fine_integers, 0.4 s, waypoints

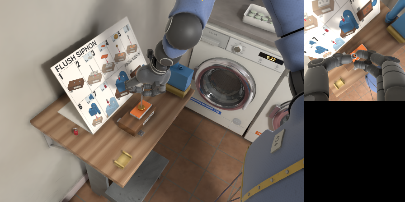R 583 -210 158, 31 -20 -93, -84 -52 -17, 5, tips 0 -16 158, 15 14 160, -15 9 159. Camera 407 398 828, 14 -64 -75, -95 -31 8
58349,-21025,15774,26529,-15341,5922,471,0,-1580,15833,1517,1365,16049,-1517,916,15904

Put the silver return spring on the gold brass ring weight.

58336,-21122,10216,26474,-15448,5934,179,0,-1410,15758,1517,981,15849,-1517,928,15898
